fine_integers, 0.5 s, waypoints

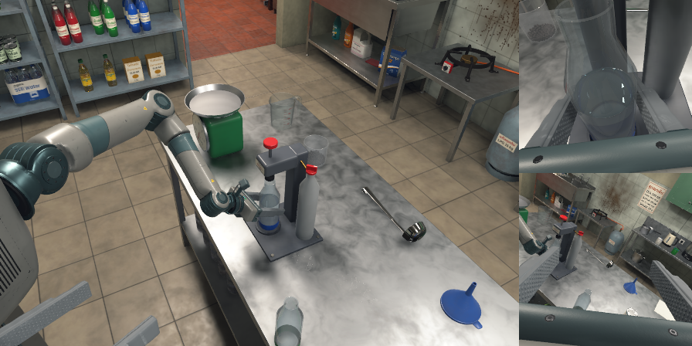R 485 -40 643, 29 93 -22, 94 -24 26, 128. L 490 705 110, 53 68 -52, 79 -62 -1, 71. Camera 746 -238 1112, -23 71 -66, 95 31 0
48525,-4043,64306,-14906,-14363,-14615,12800,49022,70459,10963,-21697,-10496,-12224,7094

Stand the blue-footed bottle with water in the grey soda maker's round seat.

48500,-4078,64313,-14895,-14358,-14635,12800,48972,70390,9862,-21699,-10490,-12228,6571
